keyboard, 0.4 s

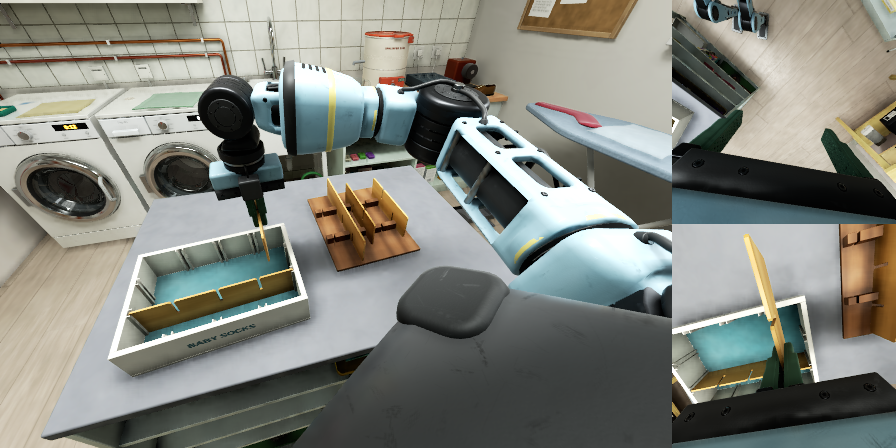R -149 319 384, 0 100 3, 94 -1 33, 3. L -432 172 -202, 0 100 0, -69 0 -72, 110. Base. Head -46 41. Camera 463, 0 66 76, 100 0 0

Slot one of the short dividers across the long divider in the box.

R> a69 f1 s59 i1 x3
